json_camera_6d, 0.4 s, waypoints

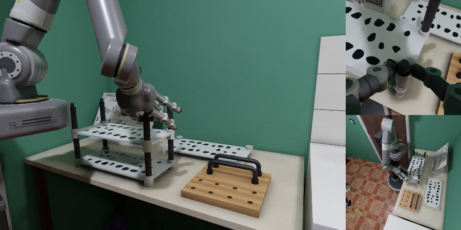R -90 8 778, 12 48 87, 99 0 -14, 18, tips 0 -22 175, 30 108 171, 0 19 177, -30 94 176. Camera 410, -2 -98 -20
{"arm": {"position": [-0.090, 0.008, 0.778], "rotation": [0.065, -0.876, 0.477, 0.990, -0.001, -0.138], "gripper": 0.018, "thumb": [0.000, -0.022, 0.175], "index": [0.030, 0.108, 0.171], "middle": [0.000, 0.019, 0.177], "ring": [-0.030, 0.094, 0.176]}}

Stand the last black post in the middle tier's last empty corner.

{"arm": {"position": [-0.090, 0.009, 0.778], "rotation": [0.065, -0.875, 0.479, 0.990, -0.002, -0.139], "gripper": 0.029, "thumb": [0.000, -0.029, 0.175], "index": [0.030, 0.112, 0.168], "middle": [0.000, 0.025, 0.177], "ring": [-0.030, 0.101, 0.173]}}
